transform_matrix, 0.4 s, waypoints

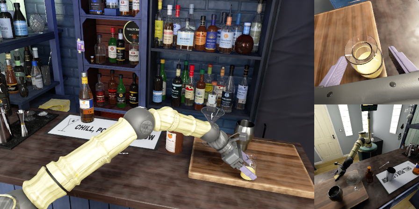R 311 -750 1060, -23 -75 -62, -95 30 -1, 87. Camera -472 -261 1677, 91 -13 -40, -13 -99 4
matrix: -0.190 -0.954 -0.231 0.311 -0.591 0.300 -0.749 -0.750 0.784 -0.006 -0.620 1.060; gripper: 0.087

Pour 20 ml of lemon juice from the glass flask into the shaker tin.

matrix: -0.189 -0.955 -0.230 0.310 -0.590 0.298 -0.750 -0.751 0.785 -0.006 -0.620 1.060; gripper: 0.047
